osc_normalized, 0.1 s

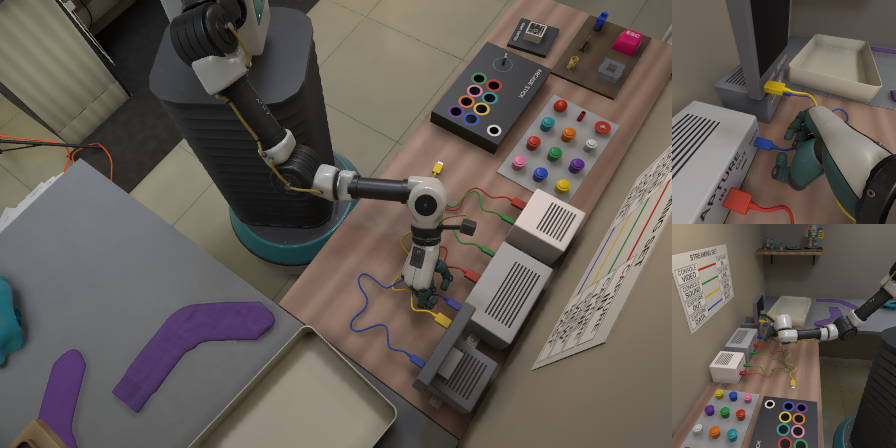R 510 -545 41, 46 -29 -84, -53 -85 0, 11, tips 17 29 106, 17 65 108, 6 43 74, -10 40 65, -22 40 59. Base. Camera 397 -821 1012, -12 40 -91, 99 10 -9

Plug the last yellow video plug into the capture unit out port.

[-0.038, 0.022, 0.025, 0.000, 0.000, 0.000, 0.77, 0.000, 0.000, 0.000, 0.000, 0.000, 0.000, 0.000, 0.000, 0.000, 0.000, 0.000, 0.000, 0.000, 0.000, 0.000, 0.000, 0.000, 0.000]
